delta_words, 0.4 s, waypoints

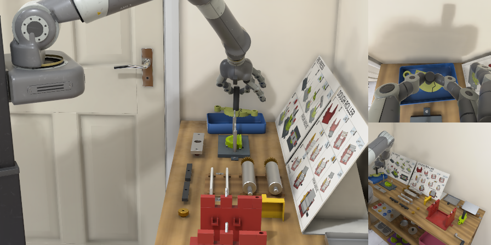R 187 600 2133, 8 78 62, 99 0 -13, 15, tips 0 -20 175, 30 94 176, 0 18 177, -30 95 177. Base. Camera 1551, 0 32 95, 100 0 0

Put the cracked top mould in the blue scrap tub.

R right 2 down 29 away 7 tipaway 0 close 14t500517493m500474488r500500500 B501500500
